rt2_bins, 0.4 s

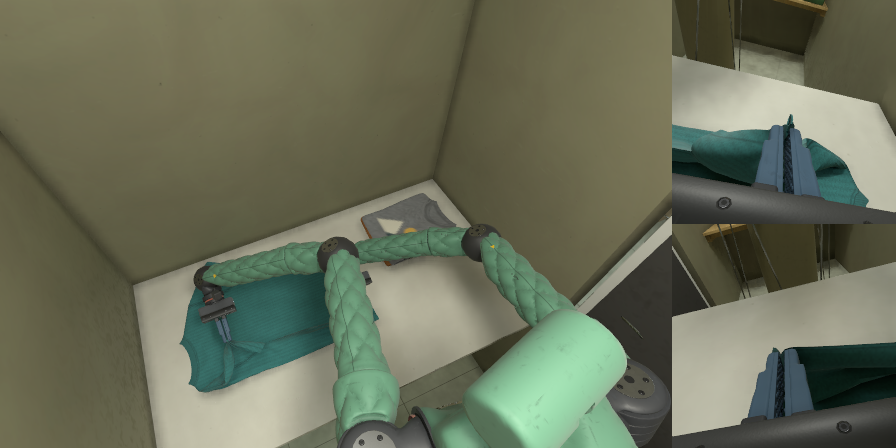R 621 91 71, -91 -17 -38, -18 98 0, 4. L 586 571 151, -91 -17 -38, -18 98 0, 4. Base. Camera 3 315 1404, 60 -12 -79, -23 -97 -2

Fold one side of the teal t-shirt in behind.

0 136 130 117 128 129 128 255 152 132 93 128 128 128 255 128 128 128
